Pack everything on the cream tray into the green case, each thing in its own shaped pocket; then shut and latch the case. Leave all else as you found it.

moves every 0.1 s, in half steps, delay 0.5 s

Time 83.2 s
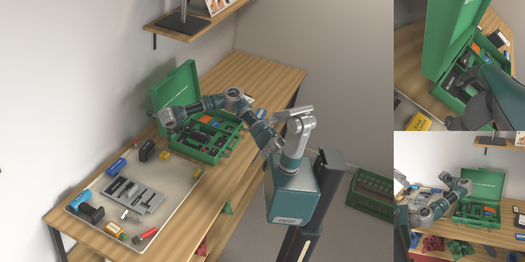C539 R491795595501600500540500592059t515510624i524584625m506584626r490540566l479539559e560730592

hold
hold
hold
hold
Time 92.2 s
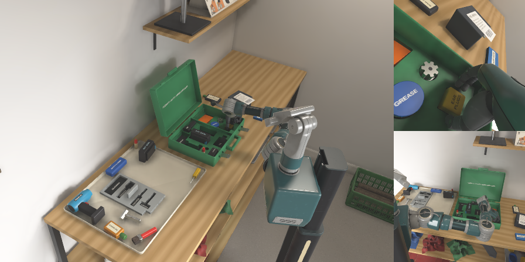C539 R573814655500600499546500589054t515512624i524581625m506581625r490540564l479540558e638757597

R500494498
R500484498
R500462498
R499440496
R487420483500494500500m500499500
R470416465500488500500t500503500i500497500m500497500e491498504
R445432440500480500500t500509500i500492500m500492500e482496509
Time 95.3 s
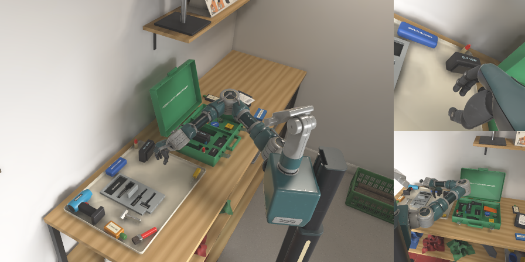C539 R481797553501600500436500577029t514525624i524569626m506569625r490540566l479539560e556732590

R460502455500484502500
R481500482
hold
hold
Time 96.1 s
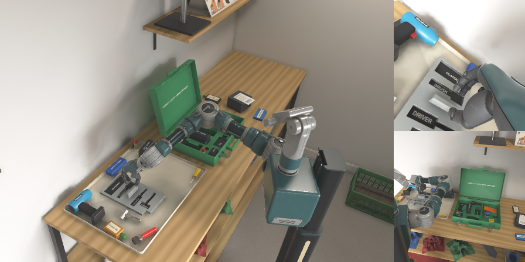C539 R452801521501600500412500548029t514525624i524569626m506569625r490540566l479539560e533734567

hold
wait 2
R502508498
R502520498
R504536501
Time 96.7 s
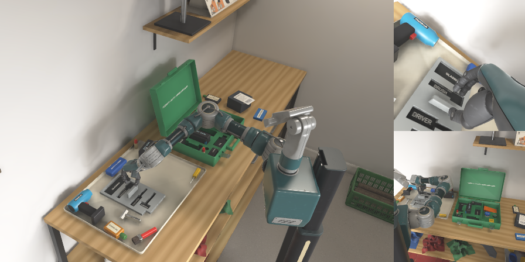C539 R452801521500600500412500548029t514525624i524569626m506569625r490540566l479539560e533734567

R504546501
R502548500e495522495
R502544498t501503500i500496500m500497500e497516495
R502530498500500500500t501505500i500494500m500495500
R502516498i500493500m500495500
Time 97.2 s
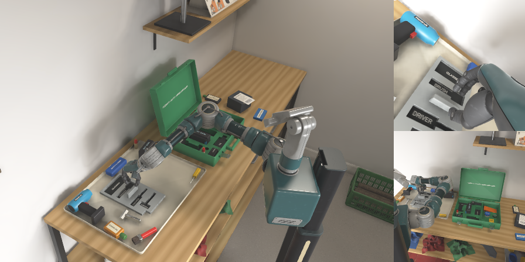C539 R452802521500600500412500548029t514525624i524569626m506569625r490540566l479539560e533735567

R500504498t500504500i500493500m500495500
R502502498t500503500i500493500m500495500
Rt500503500i500493499m500495500
Rt500504500i499499499m500494500
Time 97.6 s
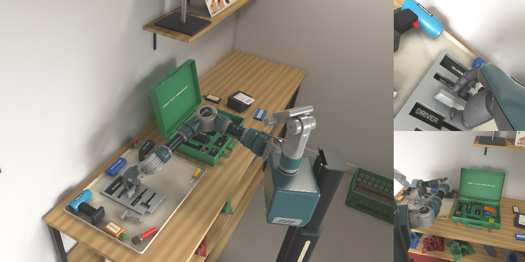C539 R452812522500600500412500548028t515526624i524568626m506569625r490540566l479539560e532739566

Rt500502500m500494500
Rt500499500m500494500
Rt500507498i500495499m500497498r500500499l500500499
Rt501515495i499491498m499494496r500500497l501500497
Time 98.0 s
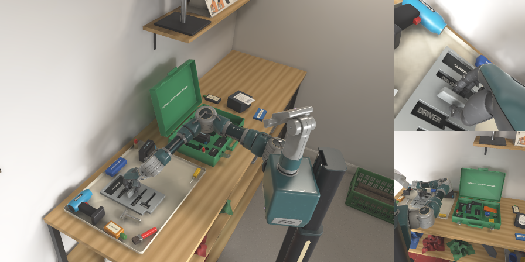C539 R452814522500600500412500548015t515531624i524560626m506562626r490540566l479539560e532741566

R502498498t502522492i498489496m499492494
R500490498i498491497r500500497l501501497
R500476498t502520493i498491497r500500497l501500497
R500442498r500500497l500500498
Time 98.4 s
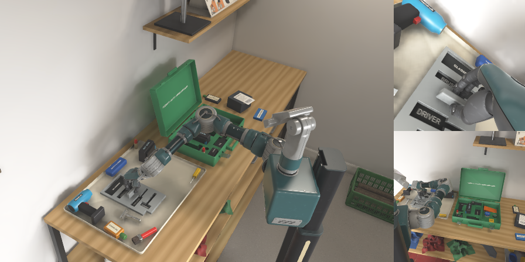C539 R452814522500600500412500548011t515532625i523559625m507557627r490540566l479539560e532741566

R506412499i498490496r500500497l500500498
R519392508e518450520
R539396518m500491496r500501497l500501498e534444535
R568418538
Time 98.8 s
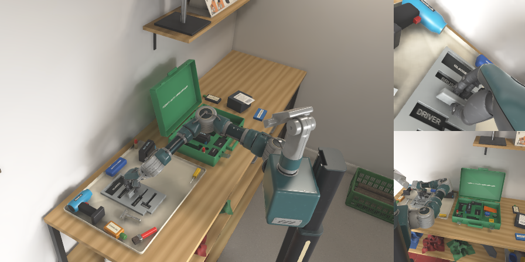C539 R452814522501600500412501548008t515534624i523556625m506557625r490540563l479539557e532740566

R595448556498500498500
R613470568r500501499l500501499
R618480573e603502586
R619488575501500496500e612508580
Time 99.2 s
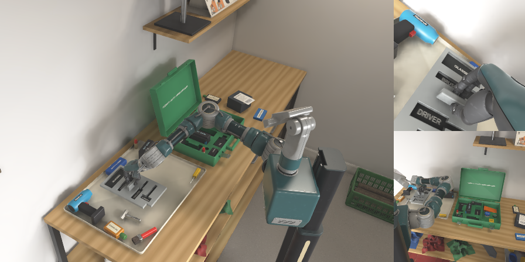C539 R454799523500600500412500548008t515534624i523556625m506557625r490540560l479539554e534734569

R619490577499500496500r499501499l500501499e624518574
R616490581e633530566
R613490584e644538556
R608492590501500496500
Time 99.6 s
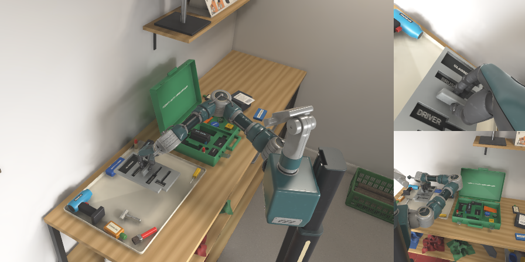C539 R471787533500600499412501548008t515534624i523556625m507557625r490541557l478541552e549728584

R605492593
R600494598499500496500
R595494603
R588498608
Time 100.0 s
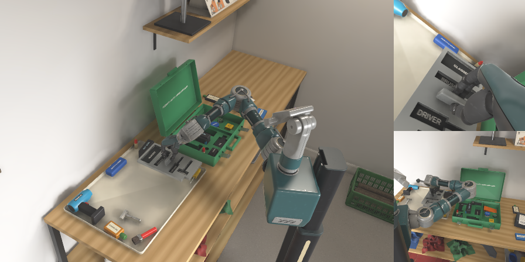C539 R495784550501600498412502548008t515534624i523556625m507557625r490542556l478542551e574731599

R583498613501500496500e623566470
R576500618e603560464
R567502620498498498500e583548464
R560504625498500498500e561534470
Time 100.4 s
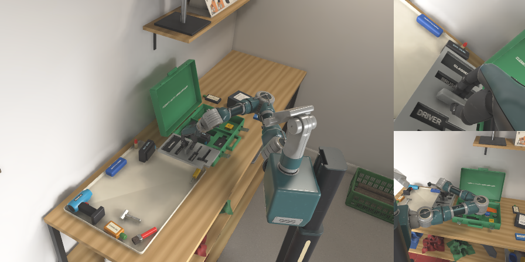C539 R516783569503600498412503548008t515534624i523556625m507557625r490542556l478542551e605743605

R556504628501500496500e539522479
R547502630e521512488
R543504631500500498500e505502497
R538506634500500498500e491498504
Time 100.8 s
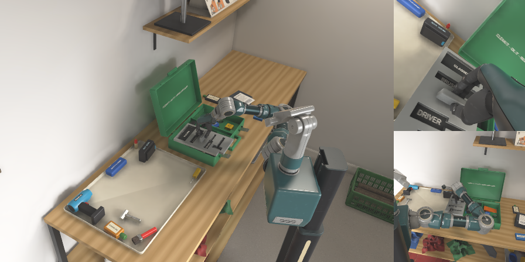C539 R533783593505600497413505548008t515534624i523556625m507557625r490542556l478542551e631756600

R534508634500500498500e479490512
R527506628500500498500e468484518
R523506617e461480521
R517506587502500498500e464486517
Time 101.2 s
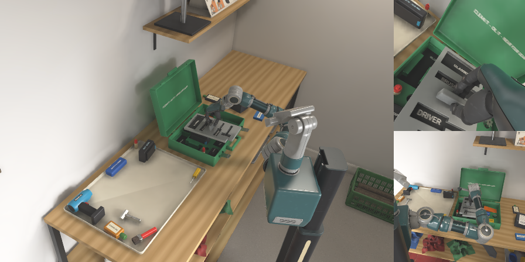C539 R545784619506600496412507548008t515534624i523556625m507557625r490542556l478542551e640761595

R510508553e475488511
R503508523
R501510504
R499510496
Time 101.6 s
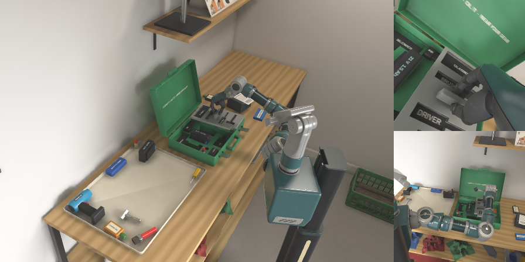C539 R552786647507600495412509548008t515534624i523556625m507557625r490542556l478542551e637760597

R499510496
R498510498
R500510498
R501506496
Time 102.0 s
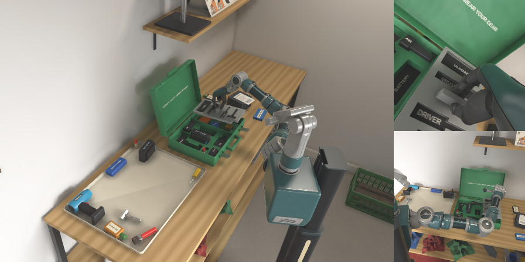C539 R555788661508600495413509548008t515534624i523556625m507557625r490542556l478542551e632757599

R501502496
hold
hold
R500498498
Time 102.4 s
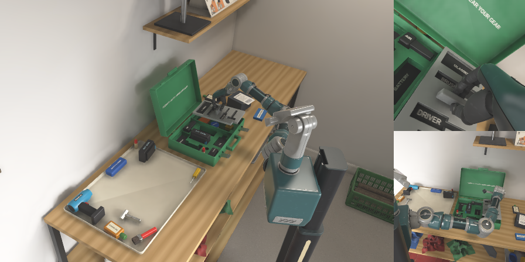C539 R555790661508600496413509548008t515534624i523556625m507557625r490542556l478542551e633758599

hold
Rt503519493i499490496m498492496r500501499
R500500498498500500500
R498504498
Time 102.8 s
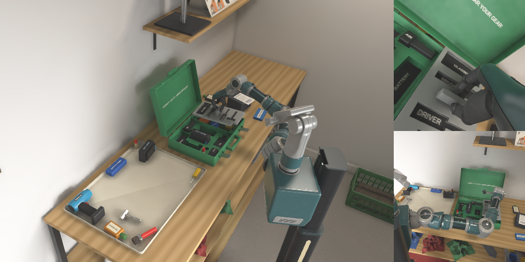C539 R555792661508600496413509548008t515534624i523556625m507557625r490542556l478542551e633758599

R498508498496502501500
R500512498
R500514498
R500516500
R500510502
R499504506m500492497
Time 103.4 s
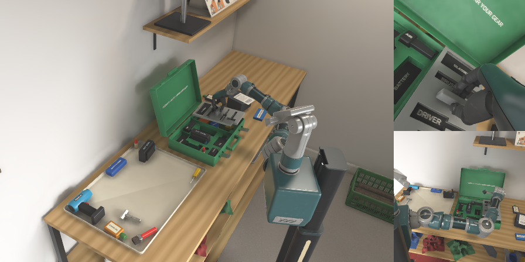C539 R555792661508600495413509548008t515534624i524556625m505557625r490543556l478542551e633758599

R497502505
R497502505
R499506504500500500500
R500510500
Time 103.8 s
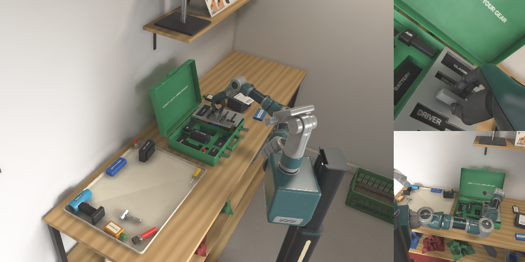C539 R554796661507600493413510548008t515534624i524556625m505557625r490543556l478542551e633758599

R500514498
R500516498
R500516498501500504500
R503514496503500507500
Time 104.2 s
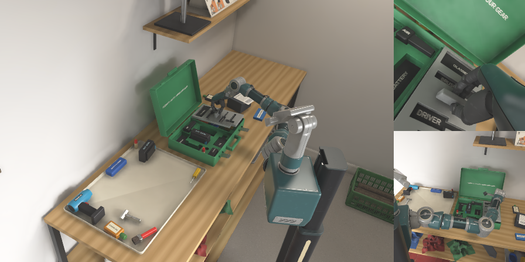C539 R554797663507599493413510548008t515534624i524556625m506557625r490543556l478542551e631757599

R503512495504500509500m500494498
R506512493506500509500
R505508495505500507500e510520492
R505506495503500505500t502516495i498493497m500495497
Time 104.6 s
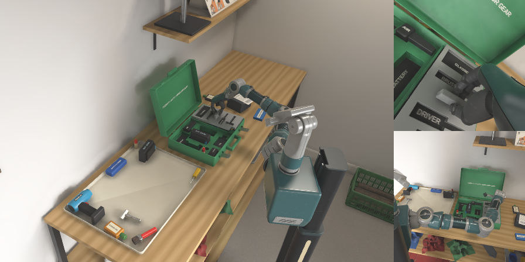C539 R554800663507599493413510548008t516533624i524555625m506556625r490543556l478542551e632758599

R501502496t501505499i499497499m500498499
Rt500499500i500501500m500501500
Rt500498500
Rt500498500i500502500m500502500
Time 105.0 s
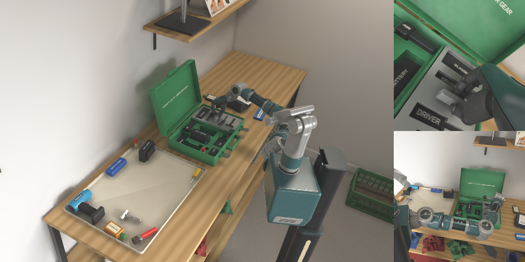C539 R554803663502600496412503548008t516533624i524556625m506556626r490543556l478542551e635760597

Rt500498500i500502500m500502500
Rt500495500i500507500m500507500r500499501l500499501
Rt500496500i500507500m500508500r500499502l500500503
Rt500498500r500498506l500499504
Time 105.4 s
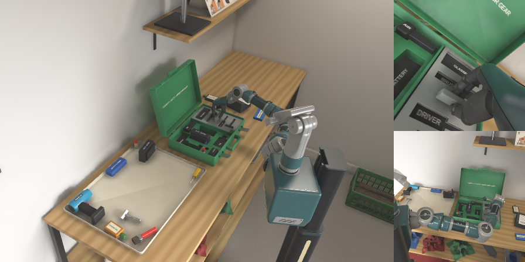C539 R555804662499600497412501548010t515532624i524557625m507557626r490543556l478542551e636762597

Ri500503500r500499504l501498506
Rt500501500
Rr500500502l501500502
Rl500500502
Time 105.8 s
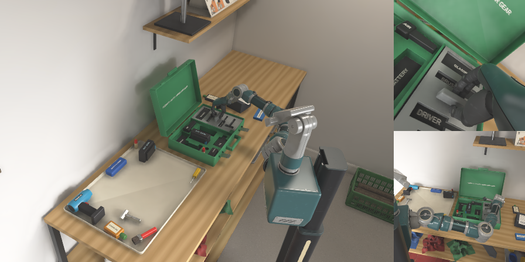C539 R555804662500600497412501548016t515529624i524560625m507560626r490542556l478542551e636762597

Rr500500502
Rr500500502
Rr500500502l501500501
Rr500500502
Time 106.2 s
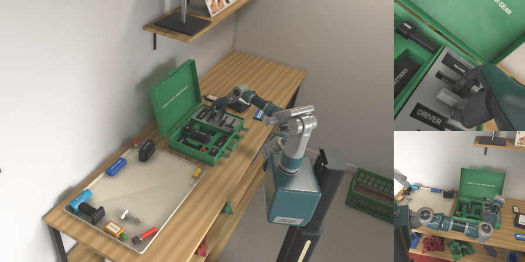C539 R555804662499600497412501548024t515527624i524566625m507567626r490541561l478540557e636762597

Rr500500502
R498498498l500499500
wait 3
R501494496
R501486496
R501466494
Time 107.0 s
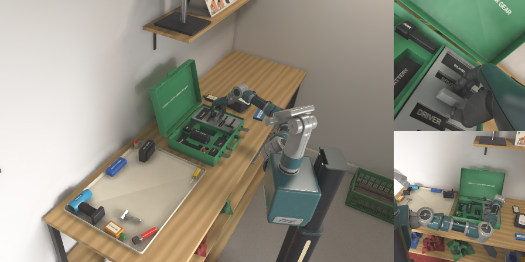C539 R555804662499600497412501548024t515528624i524566625m507567626r490541566l479539560e636762597

R499448485500502500500
R496440460500504500500
R494444429500506498500t500497500i500503500m500502499e523504488
R488460398500508498500t500496500i500504500m500504499e535512481
R483476376500508500500t500496500m500504500e535512479
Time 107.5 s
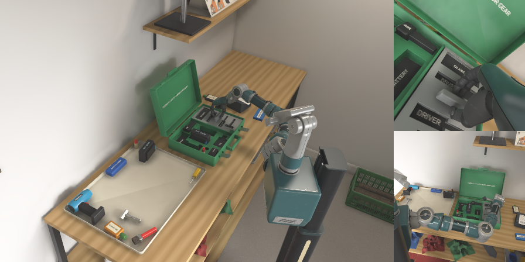C539 R555803662499600497412501548024t515528624i524566625m507567626r490541566l478539560e636762597

R476490367500506500500e533508480
R468494365500506500500e519504488
R460500365500506500500e502498498
R453502370500504500500e490494508
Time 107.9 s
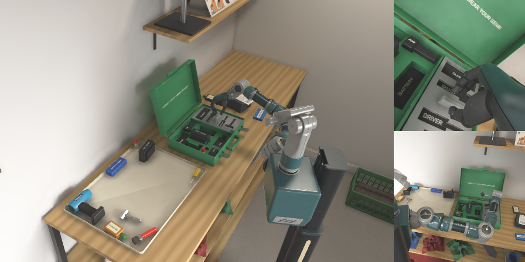C539 R554793655500600497414501550025t515527624i524567625m507567625r490541566l478539560e639761595

R444504374500504500500e467484522
R432506382500504498500e446476536
R415506395498506498500
R402506409498506500500
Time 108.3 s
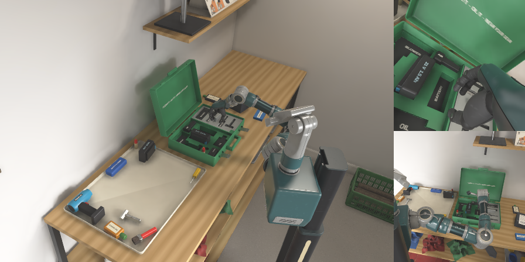C539 R549789629499600499417500555032t515523624i524570625m507571625r490541566l478539560e646763591

R388506428500504500500
R378508446500504500500
R370508469500504500500
R368508485500504502500
